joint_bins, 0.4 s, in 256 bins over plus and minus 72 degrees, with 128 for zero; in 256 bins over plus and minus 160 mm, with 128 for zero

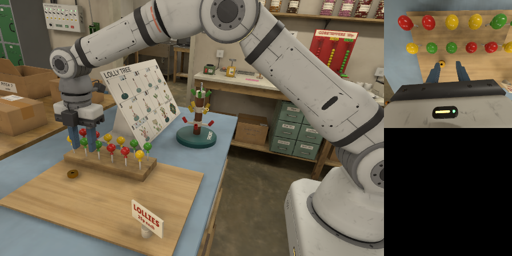R joints -3 49 66 0 64 -92, 737 40 101, 0 0 -100, -100 -9 0, 39. Torso joints 527. Base. Camera 322 466 421, 23 -88 -42, -95 -29 8

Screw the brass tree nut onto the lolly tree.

125 136 120 128 129 130 90 128 128 128 128
